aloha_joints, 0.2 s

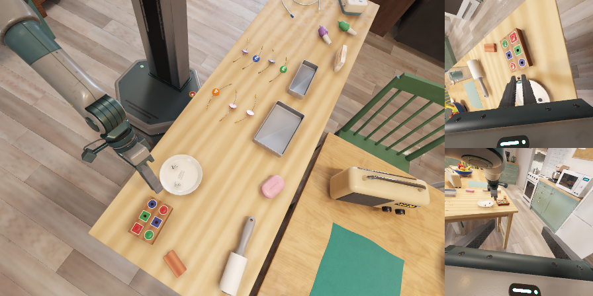R joints 37 27 -22 137 -119 77 3, 546 -31 276, 46 80 -39, 88 -48 7, 128. L joints 97 -23 116 105 102 32 80, 612 529 79, 20 53 -82, -14 -82 -56, 15. Torso joints 687. Camera 700 726 802, -38 -12 -92, -50 86 10
[1.686, -0.410, 2.031, 1.839, 1.789, 0.560, 1.389, 0.12, 0.654, 0.474, -0.390, 2.390, -2.078, 1.350, 0.051, 1.00, 0.687]

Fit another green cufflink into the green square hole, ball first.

[1.684, -0.393, 2.032, 1.744, 1.635, 0.538, 1.059, 0.00, 0.654, 0.474, -0.391, 2.390, -2.078, 1.350, 0.051, 1.00, 0.686]
